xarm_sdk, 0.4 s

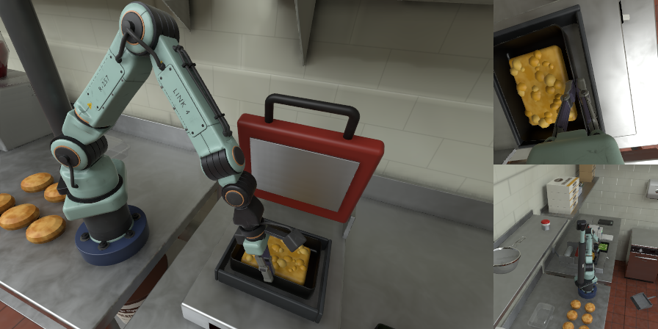R 302 -300 115, 24 -24 -94, -70 -72 0, 3. Camera 135 -525 554, 35 75 -56, 92 -39 5
arm.set_servo_cartesian([301.7, -299.9, 114.9, 179.9, -19.9, -44.1])
arm.set_gripper_position(28)

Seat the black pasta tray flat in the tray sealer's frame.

arm.set_servo_cartesian([301.4, -298.9, 105.4, 180.3, -19.9, -44.2])
arm.set_gripper_position(0)
